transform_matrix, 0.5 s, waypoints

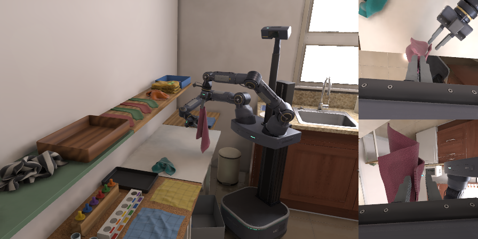R 414 -253 945, -17 93 -34, -98 -18 0, 27. L 451 -199 1134, 12 -12 -99, -73 -68 0, 3. Base. Camera 1532 1277 1670, -49 -81 -33, -86 51 1
right matrix: 0.063 -0.983 -0.170 0.414 -0.332 -0.182 0.926 -0.253 -0.941 -0.002 -0.338 0.945; gripper: 0.027
left matrix: 0.669 -0.734 0.117 0.451 -0.724 -0.679 -0.121 -0.199 0.168 -0.004 -0.986 1.134; gripper: 0.003
base: 0.000 0.000 0.000

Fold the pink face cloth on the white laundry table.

right matrix: 0.055 -0.985 -0.165 0.411 -0.333 -0.174 0.927 -0.239 -0.941 0.004 -0.338 0.944
left matrix: 0.668 -0.735 0.117 0.451 -0.725 -0.678 -0.122 -0.199 0.169 -0.004 -0.986 1.136; gripper: 0.000
